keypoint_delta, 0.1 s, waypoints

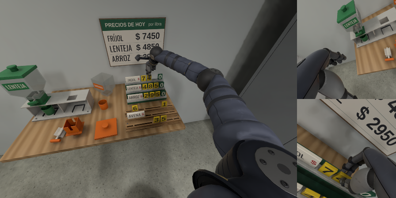R 3 393 716, -2 100 3, -20 -4 98, 3, tips 14 37 124, 23 56 125, 6 56 125, -10 43 56, -22 42 51. L -533 201 119, 0 100 0, 51 0 -86, 96, tips 15 12 123, 21 -106 124, 4 -106 125, -13 -107 122, -28 -104 102. Base. Head -31 41. Camera 1347, 0 65 76, 100 0 0

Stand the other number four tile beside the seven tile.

R501500499501500493497499510t500495500i500505500m500505500r500500500l500500500 L500500500 B500500500 E503500
